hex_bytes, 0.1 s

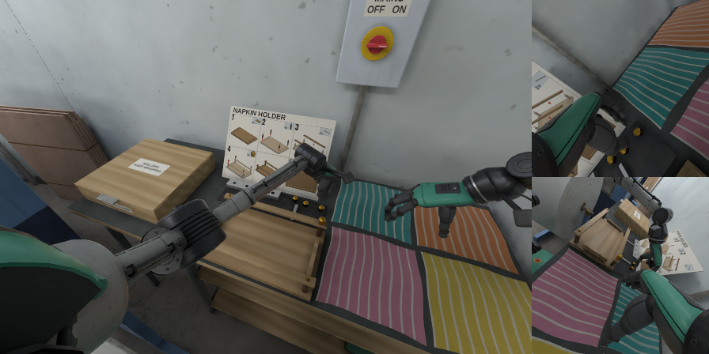R 359 433 323, 0 100 1, -89 0 46, 96, tips 15 -12 123, 21 106 124, 4 106 125, -13 107 122, -28 104 102. L 190 508 512, 1 100 0, -67 0 -74, 31, tips 15 -24 124, 24 -70 125, 7 -70 125, -10 -41 66, -21 -39 59. Base. Head 22 38. Camera 602, -1 65 76, 100 2 0

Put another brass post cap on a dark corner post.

800800800800800800000800800800800800800800800800800800800800800800803801899800800800ACC800800800800800800800800800800800800800800800800800800800800
